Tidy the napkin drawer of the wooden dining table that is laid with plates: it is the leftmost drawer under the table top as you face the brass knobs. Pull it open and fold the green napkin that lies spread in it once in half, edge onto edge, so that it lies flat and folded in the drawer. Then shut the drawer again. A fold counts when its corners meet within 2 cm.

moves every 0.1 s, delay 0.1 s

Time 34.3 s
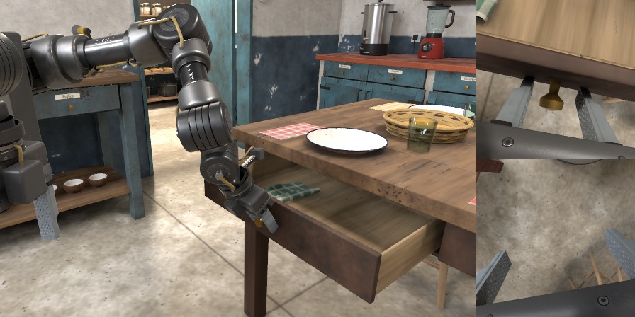C521 R440561333500600500514500599110e418460283 L520603426545582534560500420049e475504445

L548501538507499489500e505523515
L548501538508500489500e505527516
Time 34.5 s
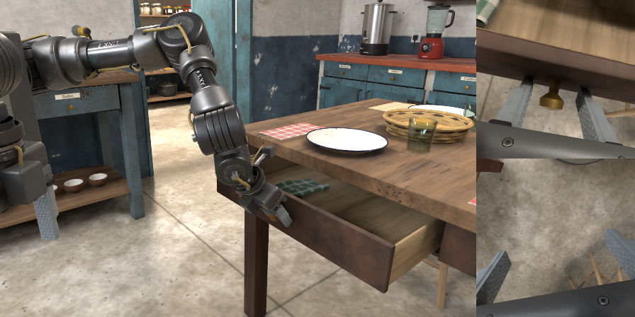C521 R440562333500600500514500599110e418460283 L527603431549579537560500420050e476508448

L549501539508500490500e505531518
L548501538507499491500e504533519
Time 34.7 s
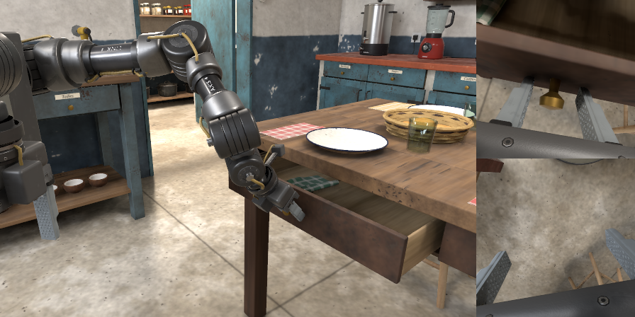C521 R440561333500600500514500599110e418460283 L537603439555573541560499420050e477513451

Re501499500 L547501538505499494500e502531522
L544501536e502525519
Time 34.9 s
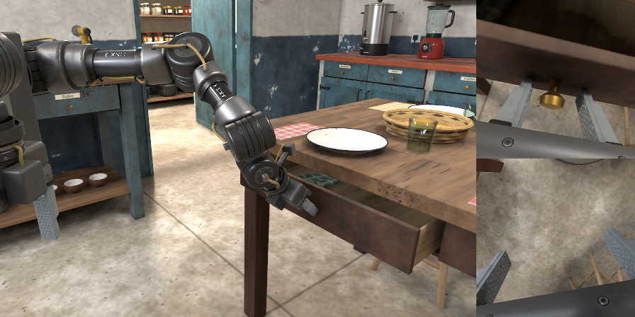C521 R440561333500600500514500599110e418460283 L546603446559567544560500420049e478519454

L537501531
L527501524
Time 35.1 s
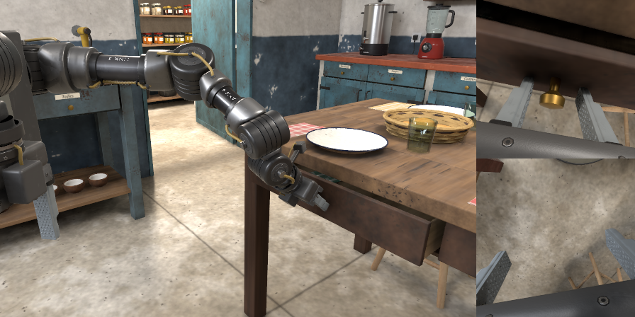C521 R440561333500600500514500599110e418460283 L552603450560565545560500420049e478524458

L517500516e500509505
L510501511
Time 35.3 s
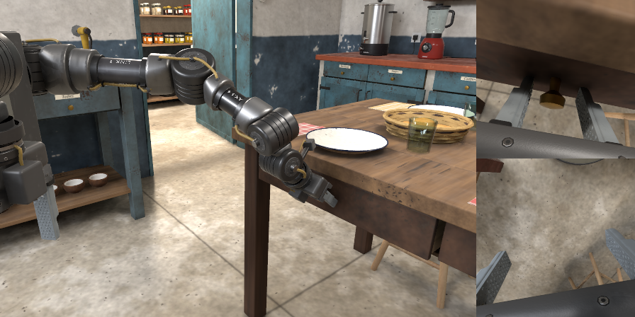C521 R440561333500600500514500599110e418460283 L560603456561565546560500420050e478526458

L507501508
L507501508
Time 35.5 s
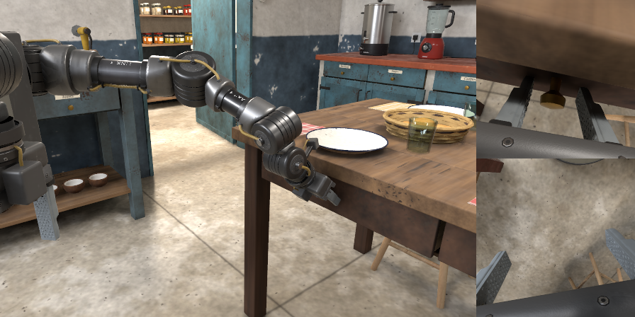C521 R440562333500600500514500599110e418460283 L562603458561565546560500420050e478527459

L507501508
L506501508
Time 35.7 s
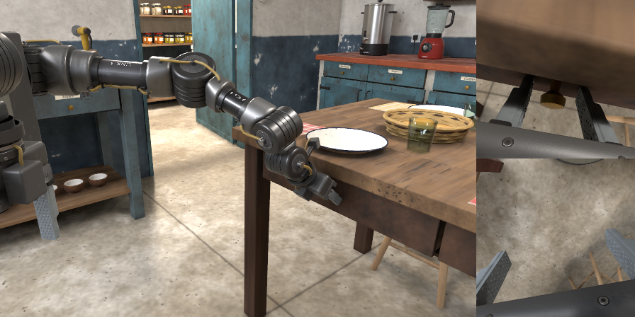C521 R440561333500600500514500599110e418460283 L562603458561565546560500420050e478528459

L506501508
hold
